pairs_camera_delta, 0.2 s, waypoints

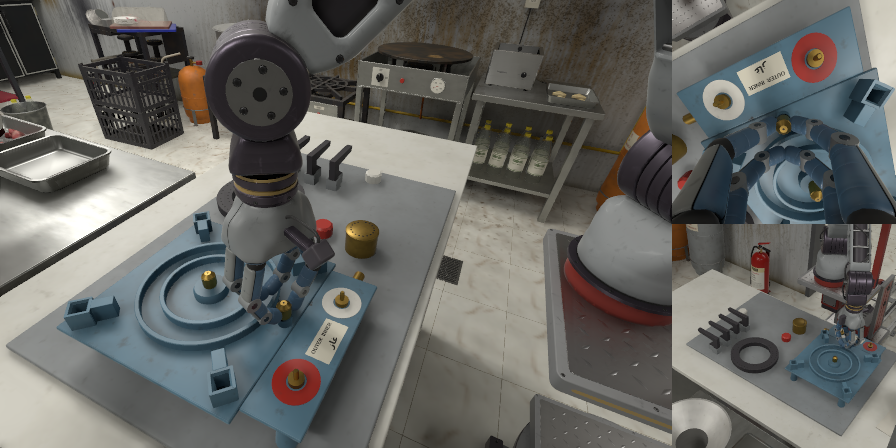R -73 89 425, -5 80 59, -73 38 -57, 11, tips 18 -13 147, 18 13 146, -18 6 143, -18 -5 144. Base. Camera 417, 4 -80 -59

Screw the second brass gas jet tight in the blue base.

position x=+16 y=-2 z=+4 rotation rx=-2.7 ry=+43.3 rz=+31.9 grip=-11 thumb thumb_x=+0 thumb_y=+11 thumb_z=-5 index index_x=+0 index_y=-17 index_z=-7 middle middle_x=+0 middle_y=-9 middle_z=-4 ring ring_x=+0 ring_y=+9 ring_z=-4 | base forward=+0 left=+0 turn_left=+0.0
